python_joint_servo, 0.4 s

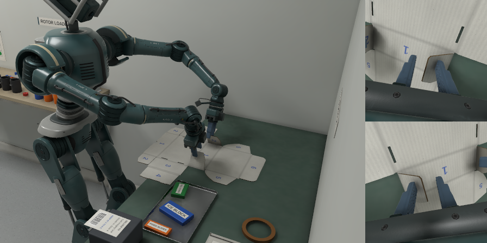R joints 72 1 -91 51 94 -62 46, 540 86 868, -2 39 -92, 1 92 39, 36. L joints 82 42 -109 68 117 -58 15, 538 242 862, -1 -38 -93, -1 93 -38, 36. Torso joints 443. Base. Camera 984 -1061 1592, -37 82 -44, 91 42 3
right.servo_j([1.264, 0.011, -1.583, 0.881, 1.637, -1.074, 0.798])
right.gripper.move(0.036)
left.servo_j([1.430, 0.741, -1.894, 1.195, 2.045, -1.020, 0.266])
left.gripper.move(0.036)
torso.move(0.443)
base.move(0.000, 0.000, 0.000)

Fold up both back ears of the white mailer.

right.servo_j([1.344, -0.065, -1.614, 0.855, 1.625, -1.161, 0.881])
left.servo_j([1.553, 0.718, -1.970, 1.293, 1.979, -1.033, 0.421])
torso.move(0.442)
